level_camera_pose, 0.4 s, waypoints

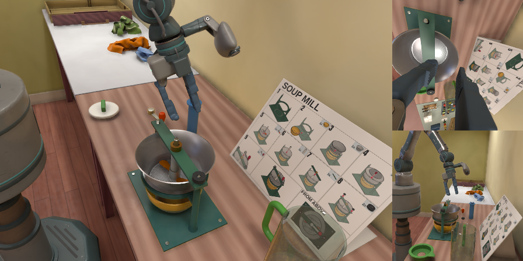R 22 368 585, 37 93 -6, 88 -33 34, 43. Camera 1413, 5 60 80, 100 -8 0
R506592396537593494588467534043

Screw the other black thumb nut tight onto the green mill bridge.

R502594413538592499544482588043
